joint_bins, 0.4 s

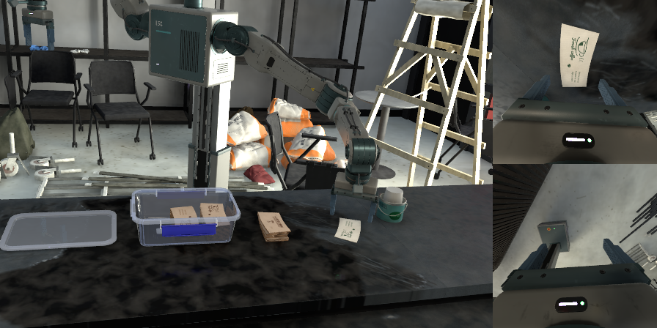R joints -11 147 119 -41 55 -161, 450 -377 1355, 0 0 -100, 0 -100 0, 110. L joints 5 70 57 66 -95 -17, 359 815 1033, -21 -5 -98, 24 -97 -1, 96. Torso joints 925. Camera 1599 1148 1639, -82 -45 -36, -51 86 8

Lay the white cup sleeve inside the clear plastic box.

128 127 128 127 128 128 255 130 123 124 123 131 126 223 128
